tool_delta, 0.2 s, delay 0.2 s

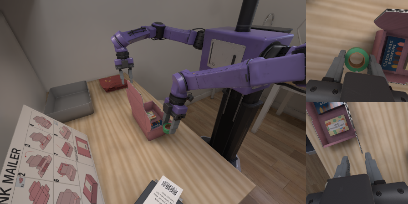R -160 340 707, 6 97 -24, -95 -2 -32, 35. L 49 438 441, -25 96 -15, -46 2 89, 49. Base. Camera 550, -3 57 82, 100 5 0

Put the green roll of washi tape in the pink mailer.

R500501501 L501612513499500500490 B500500500
